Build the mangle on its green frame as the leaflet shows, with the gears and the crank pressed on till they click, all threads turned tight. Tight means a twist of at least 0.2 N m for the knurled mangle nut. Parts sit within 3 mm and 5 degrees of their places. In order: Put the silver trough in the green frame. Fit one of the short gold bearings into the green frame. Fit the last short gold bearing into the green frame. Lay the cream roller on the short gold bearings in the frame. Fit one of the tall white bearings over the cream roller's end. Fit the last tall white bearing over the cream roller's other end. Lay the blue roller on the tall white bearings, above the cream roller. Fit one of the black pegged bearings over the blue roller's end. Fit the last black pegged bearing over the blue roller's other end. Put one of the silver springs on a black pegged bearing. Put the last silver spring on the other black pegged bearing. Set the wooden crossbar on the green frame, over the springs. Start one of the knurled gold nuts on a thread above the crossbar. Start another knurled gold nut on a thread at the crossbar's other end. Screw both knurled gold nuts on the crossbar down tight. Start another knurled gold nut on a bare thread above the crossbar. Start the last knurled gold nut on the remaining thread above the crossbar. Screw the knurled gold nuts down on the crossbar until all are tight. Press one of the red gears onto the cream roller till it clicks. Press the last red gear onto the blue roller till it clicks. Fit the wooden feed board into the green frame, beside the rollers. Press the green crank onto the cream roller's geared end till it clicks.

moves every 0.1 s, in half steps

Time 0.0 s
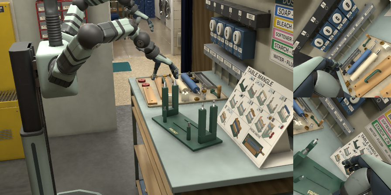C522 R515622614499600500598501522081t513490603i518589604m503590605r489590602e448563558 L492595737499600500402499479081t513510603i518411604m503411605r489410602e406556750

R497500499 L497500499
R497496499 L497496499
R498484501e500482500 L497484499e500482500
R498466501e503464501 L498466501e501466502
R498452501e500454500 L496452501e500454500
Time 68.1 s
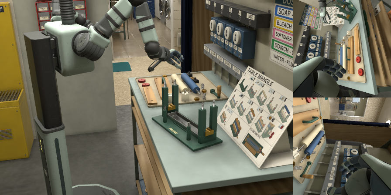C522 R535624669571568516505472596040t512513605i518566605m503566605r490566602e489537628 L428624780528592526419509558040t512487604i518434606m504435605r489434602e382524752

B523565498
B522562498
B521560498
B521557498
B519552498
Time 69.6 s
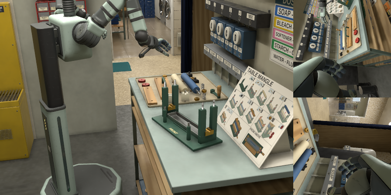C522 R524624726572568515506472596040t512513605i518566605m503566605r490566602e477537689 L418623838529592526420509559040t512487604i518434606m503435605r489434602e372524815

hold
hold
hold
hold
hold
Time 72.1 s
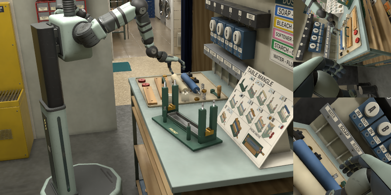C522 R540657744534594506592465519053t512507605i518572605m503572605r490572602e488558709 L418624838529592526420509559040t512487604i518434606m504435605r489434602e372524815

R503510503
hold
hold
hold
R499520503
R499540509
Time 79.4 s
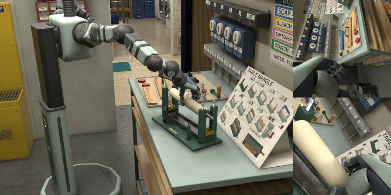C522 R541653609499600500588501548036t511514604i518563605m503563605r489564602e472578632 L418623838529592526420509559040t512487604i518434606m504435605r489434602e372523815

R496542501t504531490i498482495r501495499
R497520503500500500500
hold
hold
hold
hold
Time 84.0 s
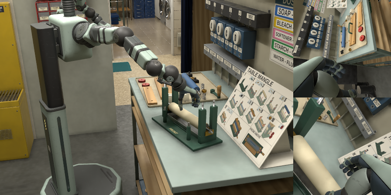C522 R540654610501600498585500553057t512505604i518574606m503574606r489574602e472578632 L434624836522595523416507553040t512487604i518434606m504435605r489434602e394525810

R490404514500496500500 L589500462491486505500e566506448
R477412534500492500500 L577498451491488505500
R467430556500488500500 L560498450491490505500
R461454577501482502500 L544500459493492504500
R456474589501480502500 L526502475
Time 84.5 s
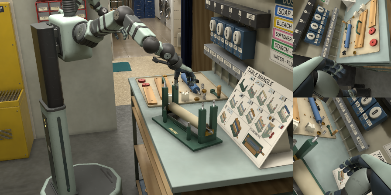C522 R535633621501600499580500560057t512505604i518574606m503574606r489574602e473557642 L453624825514597518410505544040t512487604i518434606m504435605r489434602e407526796

R452484595500480500500 L509502489500498500500
R450486595500478500500
R452486595501478502500e502450566 L494500502
R454486594501478502500
R454486594501478502500
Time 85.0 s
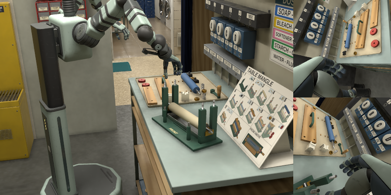C522 R523629646502600498567500575057t512505604i518574606m503574606r489574602e475542662 L455624823513597518410505543040t512487604i518434606m504435605r489434602e408526794

R453486592501478502500
R453486592503480501500e480460557
R453486592502480499500e472460553
R454486588500480500500
R460488575501482502500
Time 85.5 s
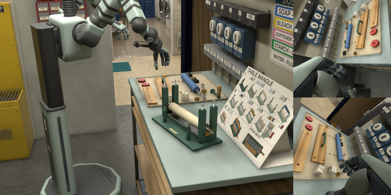C522 R511625670502600499551500586057t512505604i518574606m503574606r489574602e471532679 L455623823514597518410505543040t512487604i518434606m504435605r489434602e408526794

R470492558501486502500
R482496535500492500500
hold
hold
hold
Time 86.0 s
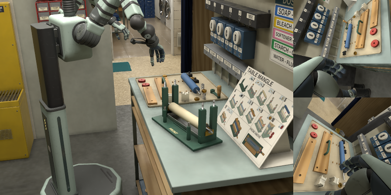C522 R507624679501600499545500589057t512505604i518574606m503574606r489574602e469530685 L455624823513597518410505543040t512487604i518434606m504435605r489434602e408526795

hold
hold
hold
R496502499
R495504497
hold
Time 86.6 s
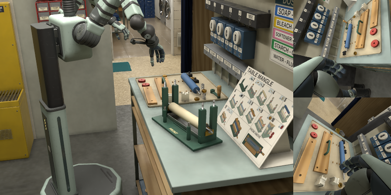C522 R507624679501600499545500589057t512505604i518574606m503574606r489574602e469530685 L455624823513597518410505543040t512487604i518434606m504435605r489434602e408526795

hold
L496502501
R501502502500498500500t500502500i500499500m500498500r500498500
R515514508500494500500t500505500i500496500m500495500r500495500
R533530513500490500500t500505500i500492500r500495500
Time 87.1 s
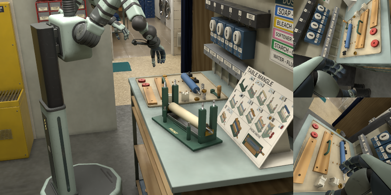C522 R509626680501600499543500590051t513508604i518572606m503571606r489571602e470531685 L454624824514597518410505543040t512487604i518434606m504435605r489434602e408526795

R553548521500486500500t500505500i500496500m500495500r500495500
R567558527500482500500t500505500i500496500m500495500r500495500
R572564530502478499500t500502500i500499500m500499500
R575566531502478499500t500509499i500494499m500498499
R575566531500478500500t500501500i500498500m500498500 L497500499
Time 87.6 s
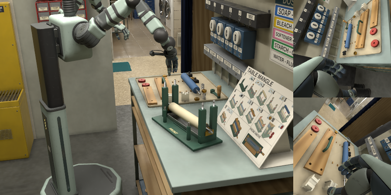C522 R526640686500600500527500596041t513513604i518566605m503567605r490566602e484546681 L455624824514597518410505543040t512487604i518434606m504435605r489434602e408526795

R575564531499478498500t500505500i500497500m500497500
R572562530501480497500t500498500i500501500m500499500
R568560529502482499500
R553548523500484500500t500498500
R538534515499488498500
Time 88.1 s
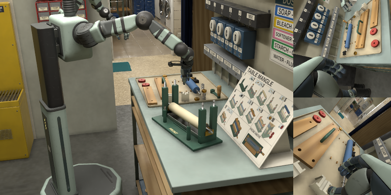C522 R546657694500600500508500600038t513514604i518565605m503565605r490566602e495570675 L455623823513597518410505543040t512487604i518434606m504435605r489434602e408526795

R519516509
hold
hold
hold
R492524500
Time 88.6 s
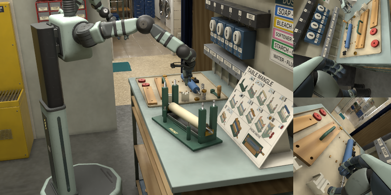C522 R548658695501600500507500600038t512514604i518565605m503565605r490566602e496575674 L455623824514597518410505543040t512487604i518434606m504435605r489434602e408526795

R484548501
R480564502
R482566503500502500500
R488556502
R496536499
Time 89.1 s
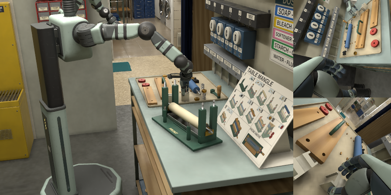C522 R544674695500600500508500600038t512514604i518565605m503565605r490566602e497583676 L455623824513597518410505543040t512487604i518434606m504435605r489434602e408526795

R497518499
hold
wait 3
Rt500501500i500499500m500498500r500498500
Rt500505500i500495500m500495500r500495500
hold
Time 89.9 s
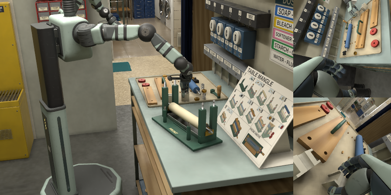C522 R544675695500600500508500600037t513515604i518565605m503564605r490565602e497585676 L455623824513597518410505543040t512487604i518434606m504435605r489434602e408526795

Rt500504500i500495500m500495500r500495500
Rt500504500i500496500m500495500r500495500
Ri500496500m500495500r500495500
Rt500499500i500495500m501500500r500495500
Rt500504499i500498499m500499499r500496500
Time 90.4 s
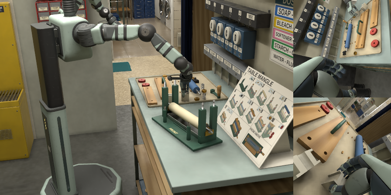C522 R544675695500600500508500600027t513518605i518558605m503557606r489557602e497585676 L455623824513597518410505543040t512487604i518434606m504435605r489434602e408526795

Rt501513497i500495499m500497499r500499500
Rt502522494i500492497m500495498r500498499
R498498501t501522493i500490497m500495498r500497499
R498482501t501521494i499488497m500493498
R498460501
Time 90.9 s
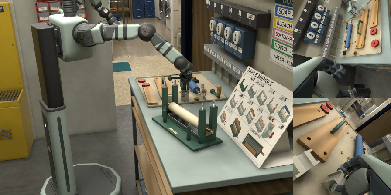C522 R544674695500600500508500600024t514521604i518558605m503557605r489556602e497584676 L455624823513597518410505543040t512487604i518434606m504435605r489434602e408526795

R496434501
R494414500500498500500
R480402502500492500500
R461402504500486500500
R445406505500478500500
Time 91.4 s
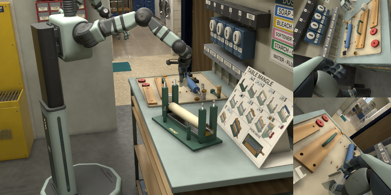C522 R540651696501600500503500600024t514521604i517557605m503556605r489556602e493565678 L455623823513597518410505543040t512487604i518434606m504435605r489434602e408526795

R433414506500472500500e466416511
R425418509500468500500t499520494m501494498e457416503
R423420507501468502500e451420505
R425422507499470503500e448428501
R429426507499470503500e449436505
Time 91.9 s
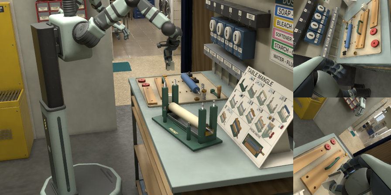C522 R522629698501600500476500597024t513520604i517557605m503557605r489556602e481542681 L455623824513597518410505543040t512487604i518434606m504435605r489434602e408526795

R441442506500476500500e459454509
R459460504500482500500e473470508
R478480503
hold
hold
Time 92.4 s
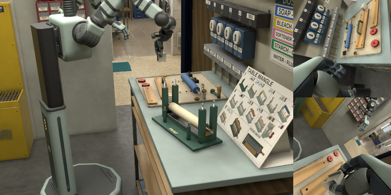C522 R513619699500600500463500593024t513520604i517557605m503557605r489556602e475535682 L455623824513597518410505543040t512487604i518434606m504435605r489434602e408526795

hold
hold
B499496500
R497500499 B498490500
B496483500
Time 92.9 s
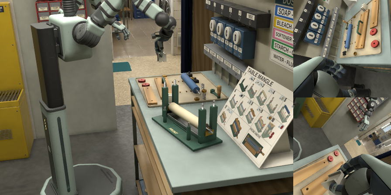C522 R513619698500600500463500593024t513520604i517557605m503557605r489556602e475535680 L455624823514598518410505543040t512487604i518434606m504435605r489434602e408526793

L500500494500500500500 B494476500
B492469500
B491463501
B490458501
Rt498520494i501489497r501497499 B489452500
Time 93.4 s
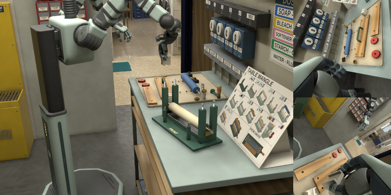C522 R518619682500600500463500593024t513520604i517557605m503557605r489556602e480535664 L459624807514598517410505543040t512487604i518434606m504435605r489434602e413526776

B488448500
B487444500
B486441501
B485438501
B485437500
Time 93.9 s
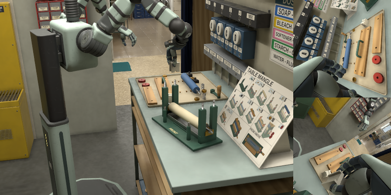C522 R528619650500600500463500593024t512520604i518557605m504557605r490556602e489535634 L469624775513598517410505542040t512487604i518434606m504435605r489434602e422526746

B485437500
B485437500
Rt501521494i499490497 B485437501
B485439501
B486441501
